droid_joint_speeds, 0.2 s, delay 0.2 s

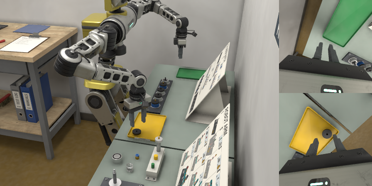R joints 79 103 -108 136 -110 68 -101, 225 -377 64, 0 0 -100, -68 -73 0, 49. L joints 82 80 -97 122 81 -78 55, 340 331 101, 0 -1 -100, 21 -98 1, 20. Torso joints 430. Base. Camera 476 -1458 821, -19 85 -48, 98 21 -1

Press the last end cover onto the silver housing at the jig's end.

[-0.02, -0.01, -0.02, -0.02, -0.02, -0.03, 0.01, 0.56, 0.00, 0.00, 0.00, 0.00, 0.00, 0.00, 0.00, 0.82, 0.000, 0.000, 0.000, 0.00]
